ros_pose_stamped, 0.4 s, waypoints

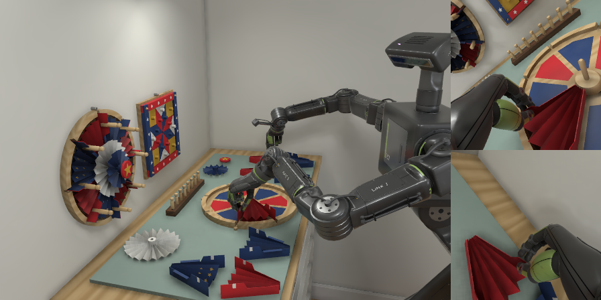R 433 -631 901, 1 0 -100, 12 -99 0, 8, tips 15 35 125, 24 59 125, 6 58 125, -10 40 66, -22 39 60. L 563 -37 913, 8 -3 -100, -97 23 -8, 0, tips 15 -41 124, 24 -52 125, 6 -52 125, -10 -42 56, -22 -41 51. Base. Camera 525 1134 1511, 7 -95 -32, -100 -6 -3
right_pose: {position: {x: 0.4335, y: -0.6306, z: 0.9013}, orientation: {x: -0.998, y: -0.062, z: -0.003, w: 0.001}}
right_gripper: {position: 0.0079}
right_thumb: {thumb_x: 0.0151, thumb_y: 0.0354, thumb_z: 0.1245}
right_index: {index_x: 0.0236, index_y: 0.0586, index_z: 0.1253}
right_middle: {middle_x: 0.0060, middle_y: 0.0580, middle_z: 0.1250}
right_ring: {ring_x: -0.0099, ring_y: 0.0399, ring_z: 0.0658}
right_little: {little_x: -0.0216, little_y: 0.0390, little_z: 0.0596}
left_pose: {position: {x: 0.5626, y: -0.0374, z: 0.9126}, orientation: {x: -0.621, y: 0.783, z: -0.035, w: 0.021}}
left_gripper: {position: 0.0000}
left_thumb: {thumb_x: 0.0151, thumb_y: -0.0407, thumb_z: 0.1237}
left_index: {index_x: 0.0239, index_y: -0.0520, index_z: 0.1255}
left_middle: {middle_x: 0.0063, middle_y: -0.0523, middle_z: 0.1250}
left_ring: {ring_x: -0.0100, ring_y: -0.0422, ring_z: 0.0561}
left_little: {little_x: -0.0218, little_y: -0.0413, little_z: 0.0510}
base: {forward: 0.0000, left: 0.0000, turn_left: 0.000}

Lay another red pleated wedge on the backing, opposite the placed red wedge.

right_pose: {position: {x: 0.4329, y: -0.6304, z: 0.8997}, orientation: {x: -0.998, y: -0.062, z: -0.003, w: 0.000}}
right_gripper: {position: 0.0000}
right_thumb: {thumb_x: 0.0152, thumb_y: 0.0428, thumb_z: 0.1246}
right_index: {index_x: 0.0236, index_y: 0.0510, index_z: 0.1254}
right_middle: {middle_x: 0.0060, middle_y: 0.0515, middle_z: 0.1251}
right_ring: {ring_x: -0.0099, ring_y: 0.0401, ring_z: 0.0663}
right_little: {little_x: -0.0212, little_y: 0.0390, little_z: 0.0600}
left_pose: {position: {x: 0.5646, y: -0.0387, z: 0.9070}, orientation: {x: -0.621, y: 0.783, z: -0.034, w: 0.021}}
left_thumb: {thumb_x: 0.0150, thumb_y: -0.0416, thumb_z: 0.1232}
left_index: {index_x: 0.0239, index_y: -0.0514, index_z: 0.1249}
left_middle: {middle_x: 0.0064, middle_y: -0.0523, middle_z: 0.1245}
left_ring: {ring_x: -0.0101, ring_y: -0.0424, ring_z: 0.0560}
left_little: {little_x: -0.0211, little_y: -0.0405, little_z: 0.0517}
